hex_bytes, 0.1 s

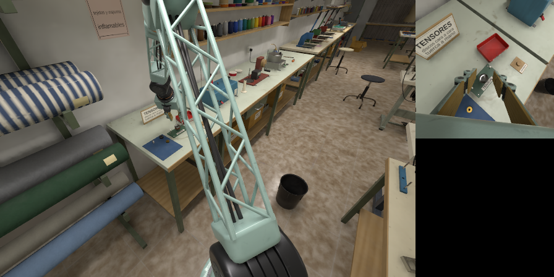R -206 610 980, 5 87 49, 100 0 -10, 53. Camera 1607, 0 62 78, 100 0 0

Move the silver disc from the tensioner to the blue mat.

7B17FC883800800800B2B
